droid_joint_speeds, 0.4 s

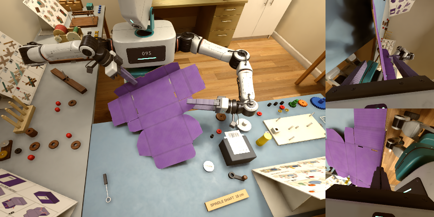R joints 119 60 -84 131 -47 71 -19, 279 -81 202, -3 56 -83, -100 -7 0, 2. L joints 88 56 -95 74 -11 93 19, 432 182 160, -37 -91 -20, 35 -34 88, 100. Torso joints 230. Base. Camera 879 -29 771, -58 10 -81, 15 99 1

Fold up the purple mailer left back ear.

[0.04, 0.00, -0.06, 0.00, 0.00, -0.03, -0.02, 1.00, -0.08, -0.12, 0.04, -0.04, 0.02, 0.05, -0.04, 0.22, 0.005, 0.000, 0.000, 0.000]
